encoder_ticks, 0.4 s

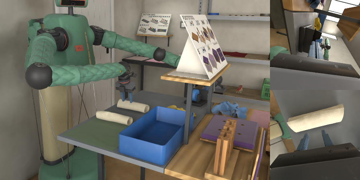R joints 75 52 -90 129 77 -72 -11, 573 -110 873, 1 26 -97, 100 -3 0, 45. L joints 70 41 -85 46 -16 90 -17, 938 355 875, -15 -97 -17, -3 -17 99, 2. Torso joints 662. Base. Camera 1311 -1423 1385, -44 85 -28, 88 47 2
2904,2636,1022,3520,2929,1229,1928,45,2844,2509,1079,2571,1870,3072,1849,2,662,0,0,2048

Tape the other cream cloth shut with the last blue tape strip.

2904,2636,1022,3521,2928,1229,1928,45,2884,2540,1047,2635,1808,3013,1885,0,662,0,0,2048
